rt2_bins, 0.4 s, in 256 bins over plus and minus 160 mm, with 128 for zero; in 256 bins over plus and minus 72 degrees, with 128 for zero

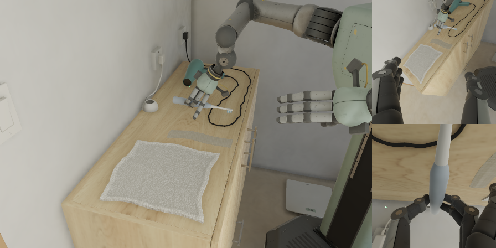R 439 -499 75, 38 -39 -84, 62 78 -8, 20, tips 0 -15 143, 23 103 128, 0 23 144, -23 19 144. L 463 66 306, 16 -81 -56, -90 12 -43, 126, tips 0 76 145, 23 -74 147, 0 -74 147, -23 -74 147. Camera 980 452 655, -40 -75 -53, -88 48 0

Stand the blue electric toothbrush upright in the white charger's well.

0 147 112 156 97 137 161 245 128 128 128 128 128 128 128 128 128 128 128 128 128 128 128 128 128 128 0 128 128 128 128 128 128 128 128 128 128 128 128
